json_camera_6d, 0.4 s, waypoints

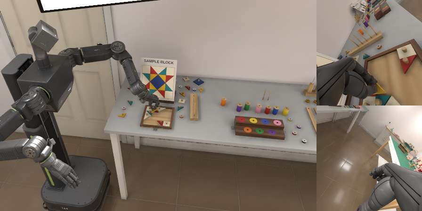R -380 309 1154, 1 76 65, 93 23 -27, 81, tips 13 -10 103, 18 89 104, 3 90 105, -11 90 102, -24 88 86. L -26 16 1739, 1 76 65, -94 23 -25, 3, tips 13 -29 105, 20 -42 106, 5 -48 106, -8 -35 50, -18 -34 46. Base. Camera 1200, -1 -76 -65
{"right": {"position": [-0.380, 0.309, 1.154], "rotation": [0.355, -0.610, 0.709, 0.935, 0.225, -0.275], "gripper": 0.081, "thumb": [0.013, -0.010, 0.103], "index": [0.018, 0.089, 0.104], "middle": [0.003, 0.090, 0.105], "ring": [-0.011, 0.090, 0.102], "little": [-0.024, 0.088, 0.086]}, "left": {"position": [-0.026, 0.016, 1.739], "rotation": [0.346, 0.606, -0.717, -0.938, 0.235, -0.254], "gripper": 0.003, "thumb": [0.013, -0.029, 0.105], "index": [0.020, -0.042, 0.106], "middle": [0.005, -0.048, 0.106], "ring": [-0.008, -0.035, 0.050], "little": [-0.018, -0.034, 0.046]}, "base": [0.000, 0.000, 0.000]}

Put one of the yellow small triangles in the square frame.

{"right": {"position": [-0.380, 0.309, 1.154], "rotation": [0.355, -0.609, 0.710, 0.935, 0.225, -0.275], "gripper": 0.081, "thumb": [0.013, -0.010, 0.103], "index": [0.018, 0.089, 0.104], "middle": [0.003, 0.090, 0.105], "ring": [-0.011, 0.090, 0.102], "little": [-0.024, 0.088, 0.086]}, "left": {"position": [-0.025, 0.018, 1.743], "rotation": [0.346, 0.606, -0.716, -0.938, 0.235, -0.254], "gripper": 0.000, "thumb": [0.014, -0.035, 0.104], "index": [0.019, -0.044, 0.106], "middle": [0.005, -0.043, 0.104], "ring": [-0.008, -0.035, 0.050], "little": [-0.018, -0.034, 0.045]}, "base": [0.000, 0.000, 0.000]}
